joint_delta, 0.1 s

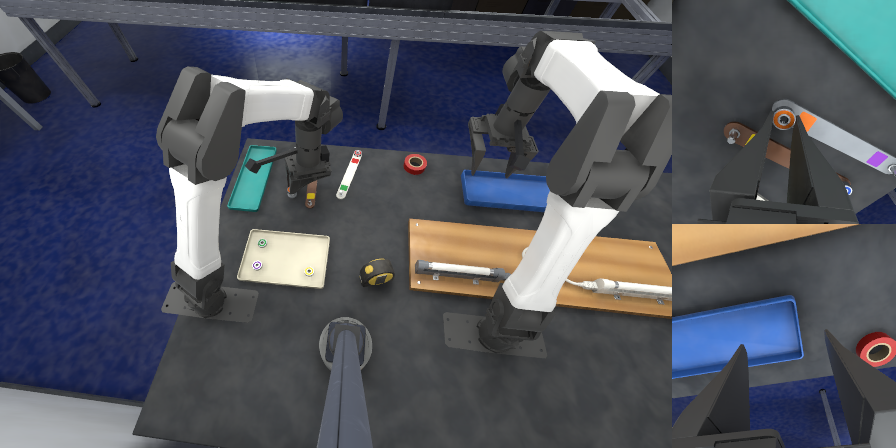R joints 0 26 74 82 89 -1, 396 -296 118, -2 2 -100, -2 100 2, 75. L joints 28 28 92 66 93 -37, 367 178 30, -6 9 -99, 91 42 -2, 21. Camera -92 8 630, 52 6 -85, 11 -99 0

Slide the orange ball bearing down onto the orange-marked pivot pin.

L500510505490500500490
